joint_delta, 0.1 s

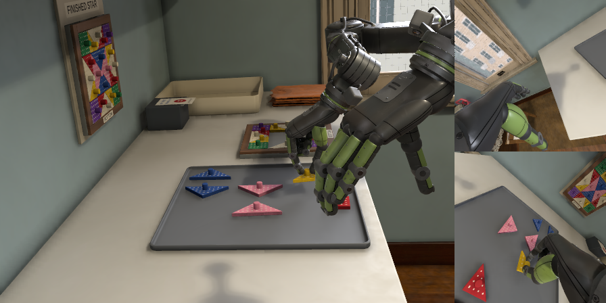R joints 86 42 -92 123 48 -91 95, 463 -143 819, 0 0 -100, 97 -25 0, 1, tips 15 34 124, 16 57 126, 6 44 68, -10 40 60, -21 39 55. L joints 69 59 -38 109 65 -96 35, 498 317 970, 0 0 -100, -100 0 0, 96, tips 15 12 123, 21 -106 124, 4 -106 125, -13 -107 122, -28 -104 102. Torso joints 287. Base. Camera 709 846 1223, -8 -94 -33, -99 11 -8

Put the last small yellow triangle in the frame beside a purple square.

R540627497544544619337499t501507498i501493498m500500497r500501499l500500499 L504499500499501496500500 T498 B500500500
